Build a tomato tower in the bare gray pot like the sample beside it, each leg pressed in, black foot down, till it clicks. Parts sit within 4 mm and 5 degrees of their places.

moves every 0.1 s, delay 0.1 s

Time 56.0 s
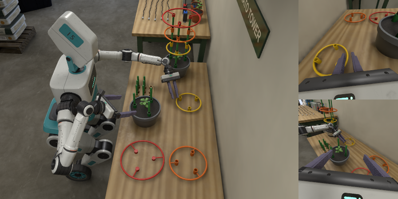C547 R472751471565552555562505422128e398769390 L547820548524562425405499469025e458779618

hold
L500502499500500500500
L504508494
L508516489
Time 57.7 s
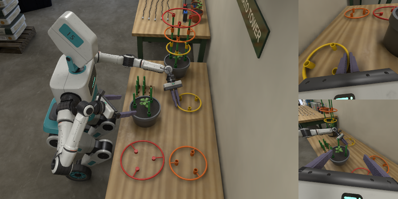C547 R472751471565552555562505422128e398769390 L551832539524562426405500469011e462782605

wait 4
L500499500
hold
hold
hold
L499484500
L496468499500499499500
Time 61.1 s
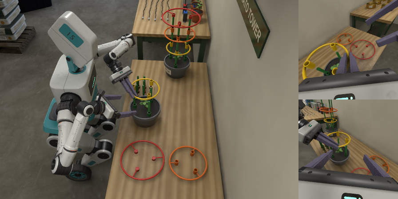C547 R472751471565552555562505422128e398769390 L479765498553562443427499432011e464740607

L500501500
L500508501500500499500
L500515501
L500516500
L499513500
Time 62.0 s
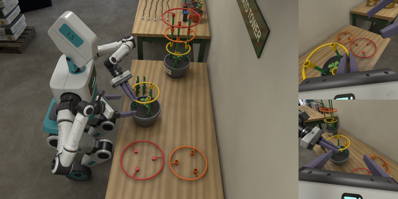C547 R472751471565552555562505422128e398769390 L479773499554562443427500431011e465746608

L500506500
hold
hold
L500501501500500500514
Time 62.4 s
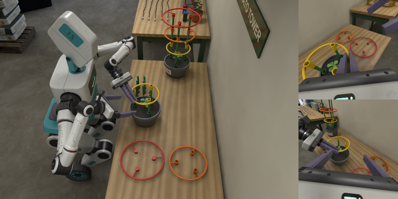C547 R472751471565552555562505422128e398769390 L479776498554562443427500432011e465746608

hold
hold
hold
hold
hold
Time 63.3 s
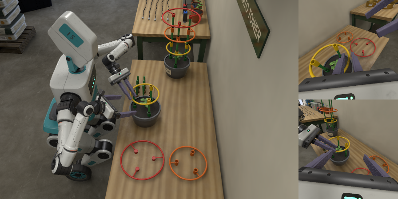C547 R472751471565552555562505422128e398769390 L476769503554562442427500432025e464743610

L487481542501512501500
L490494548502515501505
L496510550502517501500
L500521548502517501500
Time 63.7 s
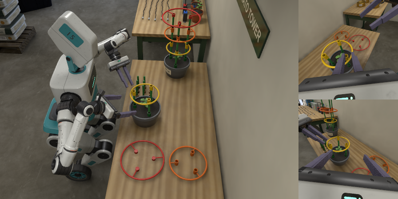C547 R472751471565552555563505422128e398769390 L471762521542563435415501447025e454745632

L504529546503517501500
L507534542503516501500
L509537539502515501500
L509539538502515500500e465513519
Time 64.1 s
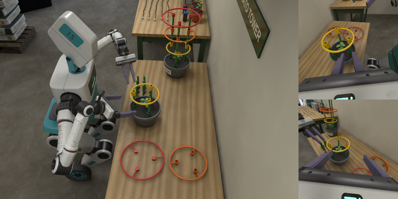C547 R472751471565552555563505422128e398769390 L473776541524566429405500469030e433759652

L509540537503514500500e473508513
L510539535503513500500
L508532529502512500500
L506524522502509500500
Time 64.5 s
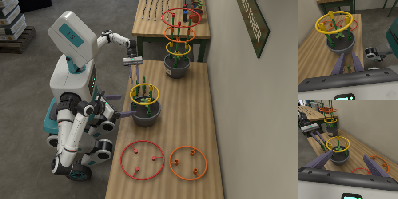C547 R472751471565552555562505422128e398769390 L477792557508568427401500489030e421764658

L503513512
L501504503501501500500
hold
hold
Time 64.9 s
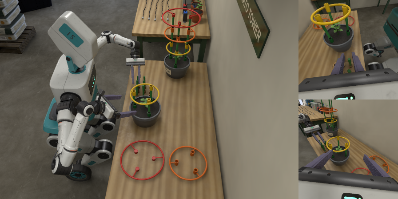C547 R472751471565552555562505422128e398769390 L478797561504569427400500495030e420766658

L500513497
L500527494
L500532493
L500530493
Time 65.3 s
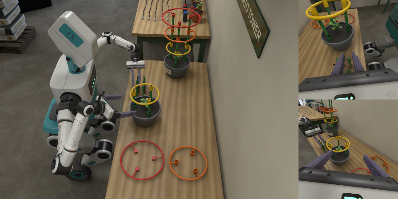C547 R472751471565552555562505422128e398769390 L478804559504569428400500495030e420768658

L501524495
L501516497
L500508498
hold
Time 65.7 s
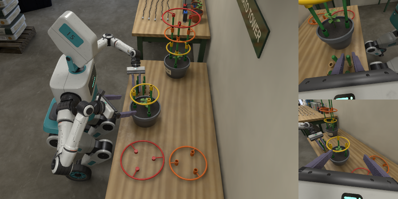C547 R472751471565552555562505422128e398769390 L478814557504569427400500495030e420771657

hold
L500500501500500500470
hold
hold
hold
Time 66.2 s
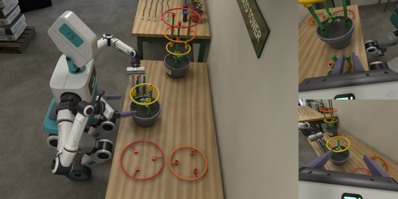C547 R472751471565552555562505422128e398769390 L478814557504569427400500495027e420771657

hold
hold
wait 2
L500485500
L500470499
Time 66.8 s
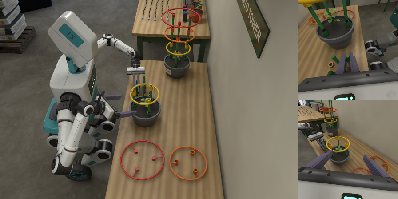C547 R472751471565552555562505422128e398769390 L478813557504569427400500495013e420771657

L501460498500499500500
L503456497500497500500
L505452494500495500500e512484497
L508450490500492500500
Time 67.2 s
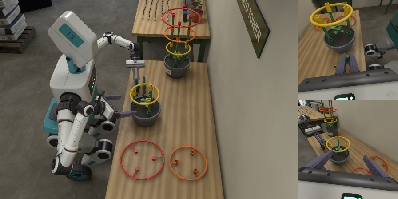C547 R472751471565552555562505422128e398769390 L479795556507569428400500491013e422767657

L509450488500490500500
L510450486499489500500
L513452483499489500500
L515454480500488500500
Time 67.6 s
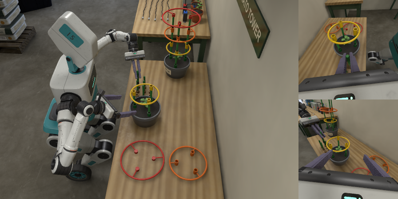C547 R472751471565552555562505422128e398769390 L483773551517569430403500476013e430760654

L518457476500487500500
L520460472499487499500
L523466468499486499500
L525472464500486500500
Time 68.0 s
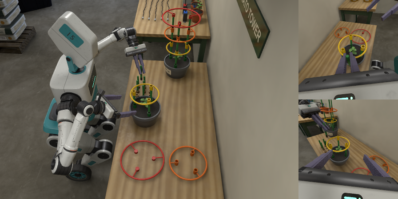C547 R472751471565552555562505422128e398769390 L491755540530569434409500458013e444751644

L527478461500487500500
L528484459499487499500
L528490458499488499500
L528495459499489499500
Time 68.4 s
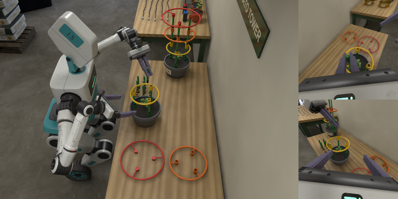C547 R472751471565552555562504422128e398769390 L503746522542569442419500441013e456739626

L524499466500491499500
L517500475500493499500
L509500487
L503500496499499500500
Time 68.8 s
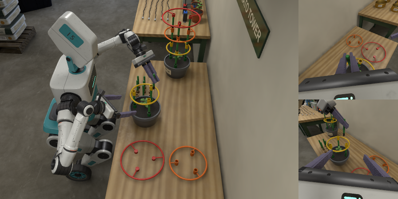C547 R472751471565552555562504422128e398769390 L512745509549569448427501432013e462733610

hold
hold
hold
hold
L493502489
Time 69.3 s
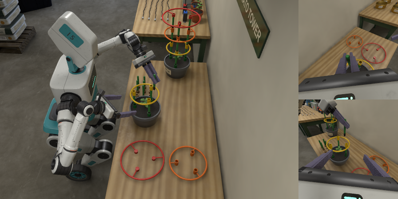C547 R472751471565552555562505422128e398769390 L512745509550569447427500432013e462733609

L486504476
L482507469
L483509471
L489511482
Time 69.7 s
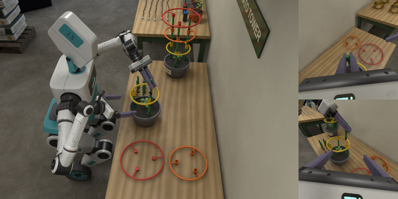C547 R472751471565552555562505422128e398769390 L506748499550569447427500432013e463732603

L496513493
L500512499
L500510500
L500511500
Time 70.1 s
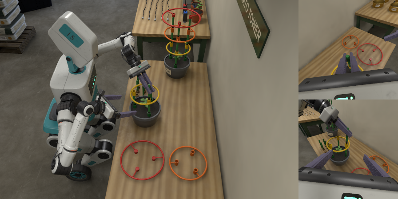C547 R472751471565552555562505422128e398769390 L505753495550569447427500432013e464733601

L500513500e501504504
L500514500e501504503
L499513500e501505504
L500518500
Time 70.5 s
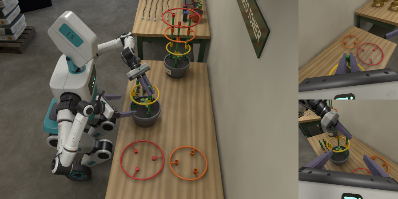C547 R471750471565552555562504422128e398769390 L504756495550568447427500432013e464735602

L501522500
L501522500
hold
L501516500
L501510500
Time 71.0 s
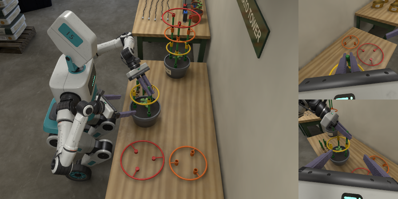C547 R471750471565552555562504422128e398770390 L504756495551567446427500432013e464735603

L501502500
L500496500
L500494500
hold
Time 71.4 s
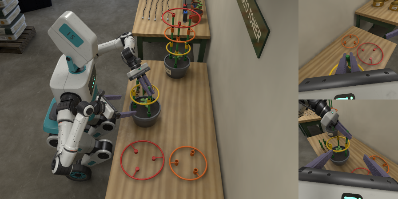C547 R472751471565552555562505422128e398769390 L505756495550569447427500432013e464735602

hold
hold
L500503501
L500506501500500500517
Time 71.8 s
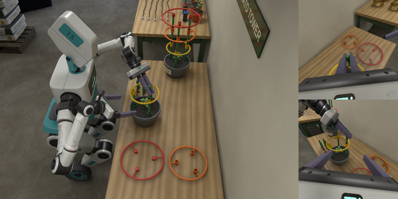C547 R472751471565552555562505422128e398769390 L505755495550569447427500432013e464734601

hold
hold
L500501500
hold
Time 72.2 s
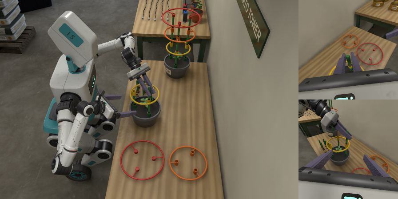C547 R472751471565552555562505422128e398769390 L505757495550569447427500432030e464735602

L500500500
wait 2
L494489507
L487479515
L482475523500501500500
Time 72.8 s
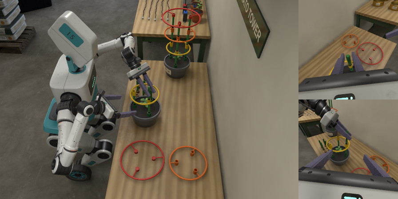C547 R472751471565552555562505422128e398769390 L504755496550569447427500432030e464734603

L481479529500502500500
L485494537500503500500
L489511543501505500500
L491520545501507500500
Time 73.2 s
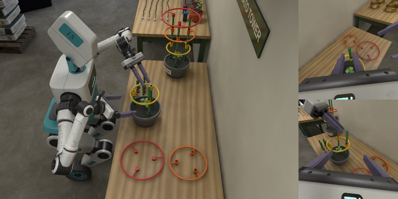C547 R472751471565552555563505422128e398769390 L496747509549568445425500434030e460732614

L491523545500507501500
L491524545500507501500
L491525544500507501500
L491526544501506501500
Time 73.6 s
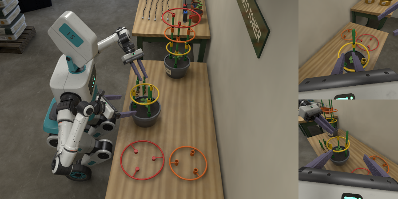C547 R472751471565552555563505422128e398769390 L492756529543568441419500441030e451744635

L492527543501506500500
L492528542501507500500
L491529542500507501500
L491529542500507501500
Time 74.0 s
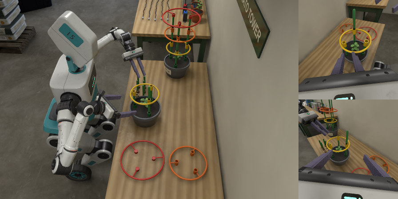C547 R472751471565552555563505422128e398769390 L488768548537568437414501450030e434755651

L492530541501506500500
L493531540501506500500
L492532539500507500500
L492533539500507500500
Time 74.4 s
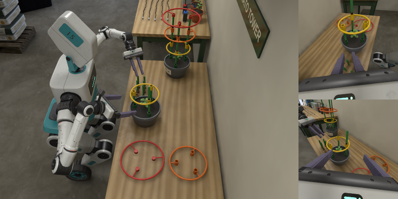C547 R472751471565552555563505422128e398769390 L484781566531569434409500458030e413758661

L492532537501507500500
L494527531501505500500
L495520523501504500500
L497511512
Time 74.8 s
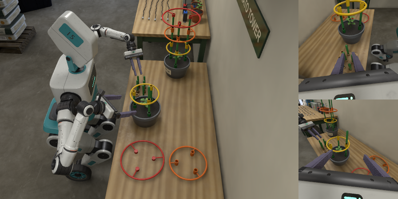C547 R472751471565552555563505422128e398769390 L481794582524568431406500467030e399756664

L499503504
hold
hold
L501513497
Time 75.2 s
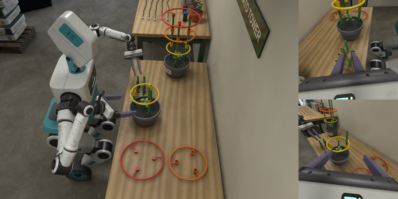C547 R472751471565552555562505422128e398769390 L480797585523569431405500469030e397755664

L502526494
L502532493
L502530494
L501524496
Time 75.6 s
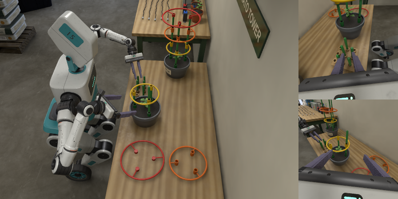C547 R472751471565552555562505422128e398769390 L481806583523569431405500469030e399757664

L501516498500500500500
L500508498
hold
L500500500
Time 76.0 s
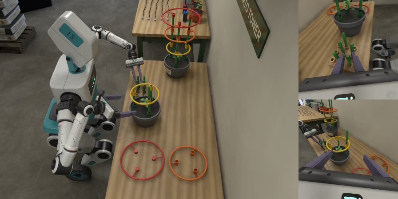C547 R472751471565552555562505422128e398769390 L481814581523569431405500469030e401759664

L500500501500500500470
hold
hold
hold
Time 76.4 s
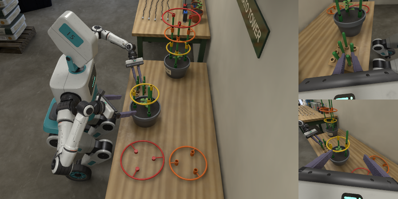C547 R472751471565552555562505422128e398769390 L481814582523569431405500469015e400758664

hold
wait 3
L500484500
L501467499
L503457496
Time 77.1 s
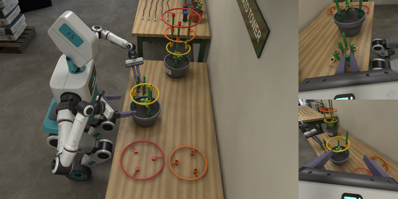C547 R472751471565552555562505422128e398769390 L481811582523569431405500469013e400758664

L507454492500499500500
L513452487500497500500
L517451482500496500500e531501494
L518453477500496500500e537499491
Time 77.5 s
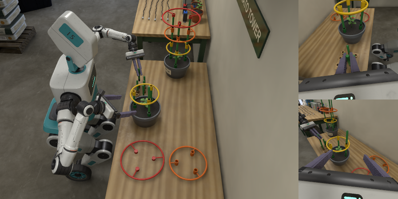C547 R472751471565552555562505422128e398769390 L484791578524569432406500467013e405758663

L517454473499496500500e538496489
L514457468499496500500
L511458465500496499500
L508462461500495499500
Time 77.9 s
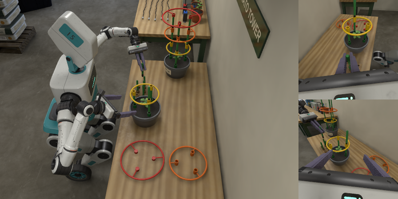C547 R472751471565552555562505422128e398769390 L492771567528569433408500461013e423756658

L505465458499495500500
L501469455499495500500
L498472452499495500500
L495476450500496499500
